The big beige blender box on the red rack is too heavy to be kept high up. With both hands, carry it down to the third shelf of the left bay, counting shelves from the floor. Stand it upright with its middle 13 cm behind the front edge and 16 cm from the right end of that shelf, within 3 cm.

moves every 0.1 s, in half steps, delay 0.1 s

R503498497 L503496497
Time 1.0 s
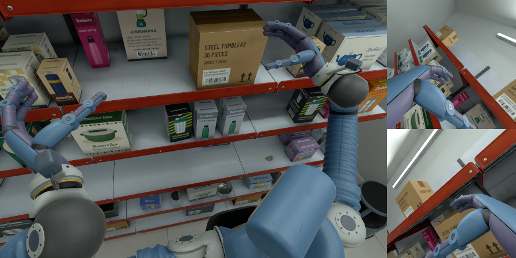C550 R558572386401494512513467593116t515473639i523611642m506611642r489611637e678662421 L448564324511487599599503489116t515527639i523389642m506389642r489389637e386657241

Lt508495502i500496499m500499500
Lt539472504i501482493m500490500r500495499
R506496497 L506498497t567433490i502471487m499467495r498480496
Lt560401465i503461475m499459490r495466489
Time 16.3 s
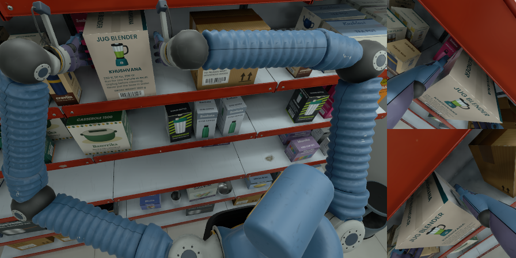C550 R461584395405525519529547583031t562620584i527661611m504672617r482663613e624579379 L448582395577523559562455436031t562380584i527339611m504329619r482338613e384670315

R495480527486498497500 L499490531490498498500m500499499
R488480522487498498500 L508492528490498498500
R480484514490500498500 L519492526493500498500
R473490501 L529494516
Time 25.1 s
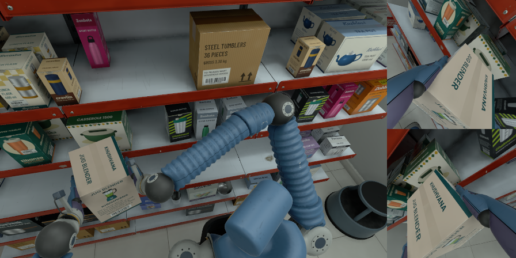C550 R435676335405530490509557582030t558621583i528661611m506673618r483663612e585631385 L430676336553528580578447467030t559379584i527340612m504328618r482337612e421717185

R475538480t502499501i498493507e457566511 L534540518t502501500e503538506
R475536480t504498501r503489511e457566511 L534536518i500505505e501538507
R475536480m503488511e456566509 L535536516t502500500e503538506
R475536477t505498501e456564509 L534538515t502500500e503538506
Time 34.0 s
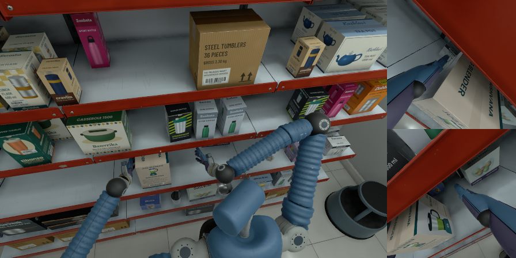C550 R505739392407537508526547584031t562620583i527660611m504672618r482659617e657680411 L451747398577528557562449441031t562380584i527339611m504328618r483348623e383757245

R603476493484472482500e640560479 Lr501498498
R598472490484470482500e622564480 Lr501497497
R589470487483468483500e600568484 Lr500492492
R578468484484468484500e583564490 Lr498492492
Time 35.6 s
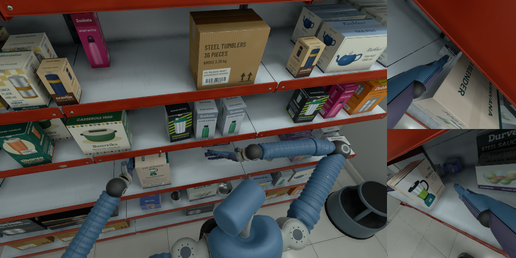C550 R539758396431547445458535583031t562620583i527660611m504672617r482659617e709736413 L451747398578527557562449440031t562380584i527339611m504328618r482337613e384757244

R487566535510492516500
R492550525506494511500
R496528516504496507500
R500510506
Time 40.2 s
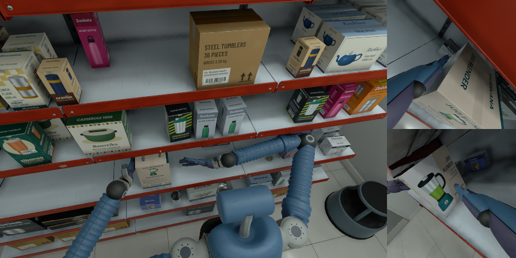C550 R508771391432534436440524576031t562620583i527660611m504672617r482659617e678747435 L453748396579526555560450438031t562380584i527339611m504328618r482337613e385757241

E405499
E440499
hold
hold
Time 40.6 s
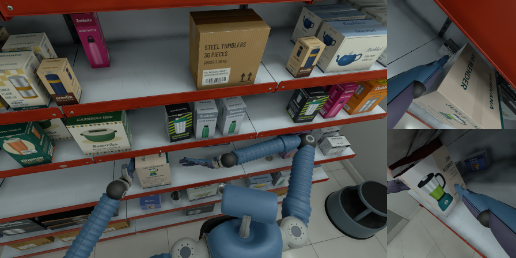C550 R508771391432534436440524576031t562620583i527660611m504672617r482659617e678747435 L453748396579526555560450438031t562380584i527339611m504328618r482337613e385757241

hold
hold
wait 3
Re496488499
Re497472497
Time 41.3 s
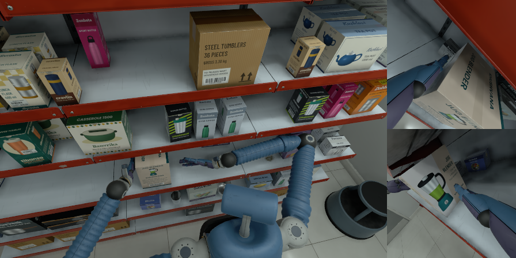C550 R508771391432534436440524576031t562620583i527660611m504672617r482659617e678747435 L453749396579526555560450438031t562380584i527339611m504328618r482337613e385757241

hold
hold
Re494494500
hold
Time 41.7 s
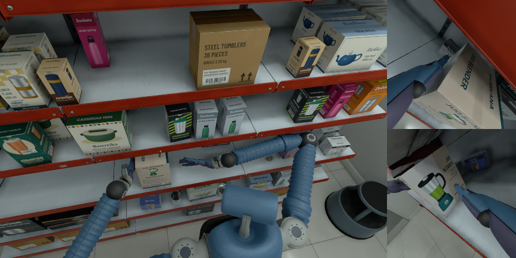C550 R508771391432534435440524576031t562620583i527660611m504672617r482659617e678742434 L453749396579526555560450438031t562380584i527339611m504328618r482337613e385757241

hold
hold
E502500
E518500
E545500
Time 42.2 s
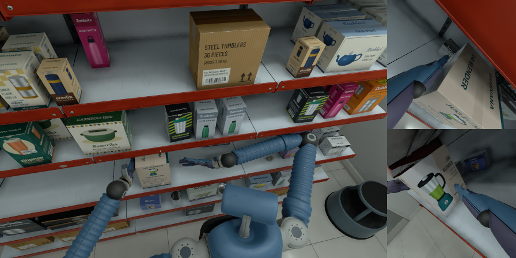C550 R508771391432534436440524576031t562620583i527660611m504672617r482659617e678742434 L453749396579526555560450438031t562380584i527339611m504328618r482337613e385757241

E578500
E609500
E633500
E646500
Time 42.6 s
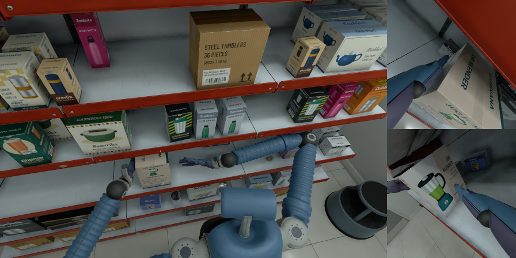C550 R508771391432534436440524576031t562620583i527660611m504672617r482659617e678742434 L453749396579526555560450438031t562380584i527339611m504328618r482337613e385757241

E648500
E638500
E618500
E588500
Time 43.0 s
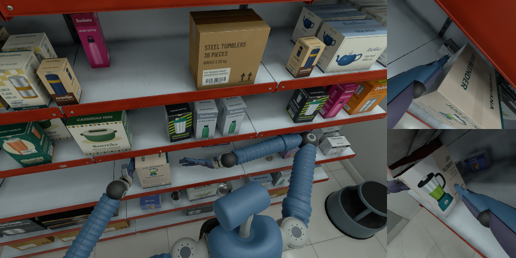C550 R508771391432534436440524576031t562620583i527660611m504672617r482659617e678742434 L453749396579526555560450438031t562380584i527339611m504328618r482337613e385757241

E552500
hold
hold
hold
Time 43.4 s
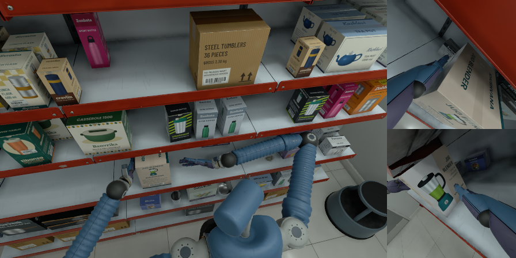C550 R508771391432534436440524576031t562620583i527660611m504672617r482659617e678742434 L453749396579526555560450438031t562380584i527339611m504328618r482337613e385757241

hold
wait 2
R488492495494500499500 L504498499
R474486490489502499500 L506500498
R461482488485502497500 L506504498
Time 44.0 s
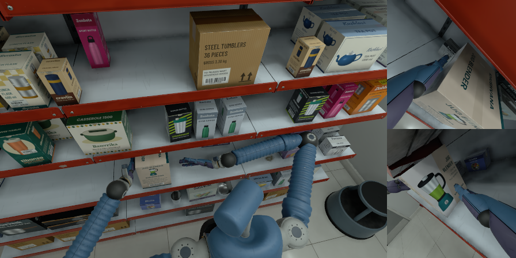C550 R507771391432533435440525576031t562620583i527660611m504672617r482659617e677742434 L453749396579526555560450438031t562380584i527339611m504328618r482337613e385757241

R456480484483502496500 L509504498
R453482487486502496500e441492520 L513502500
R456486487490502498500e442494517 L516500500
R460492489e446504516 L514498501498502501500
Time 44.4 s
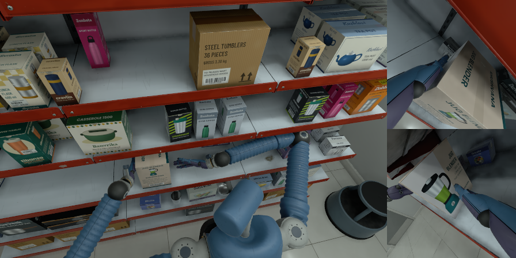C550 R498767388432528433442535573031t562620583i527660611m504672617r482659617e666741438 L454750396579526555560450438031t562380584i527339611m504328618r482337613e385757241

R464494491e453510515 L511496501
R467496491e455512514 L502496499m500501501
R467498488500502503500m502499502e452518514 L489496496i500501502
R457502486500498503500i503500501 L479498494
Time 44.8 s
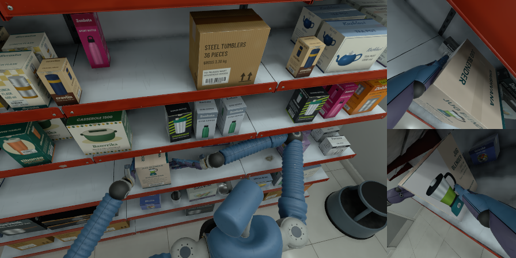C550 R490766387430528434445537574032t562620583i524661610m501672617r482659617e657741441 L455750396579527555561450438033t562380584i527338609m504326616r482336611e384757242

R452500483501494502500i504500501m504499502 L471496493502500499500i500502503m500503503r500502502
R446502482501494502500i505498503m505498503 L465498490i500501502
R444502479i505496505m506496504 L465498490i500501501r500502502
R441502476501492504500i506495506m507496504e428512510 L461496491i500502502m500503503
